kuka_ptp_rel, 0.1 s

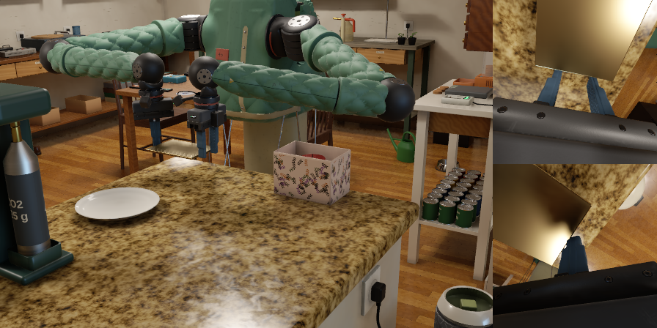R joints 87 21 -89 105 -93 88 -140, 687 105 85, 0 4 -100, 70 -71 -3, 0. L joints 67 57 -64 117 82 -100 -34, 686 289 86, 0 -2 -100, -100 0 0, 40. Torso joints 692. Camera 1833 1196 533, -78 -54 -32, -56 83 -3

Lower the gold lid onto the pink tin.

R: PTP_REL {A1 0.47, A2 -1.53, A3 0.61, A4 -0.81, A5 0.45, A6 0.19, A7 1.06}
L: PTP_REL {A1 0.32, A2 1.51, A3 0.80, A4 0.12, A5 1.02, A6 -0.47, A7 -1.19}
L: GRIP(40.0)
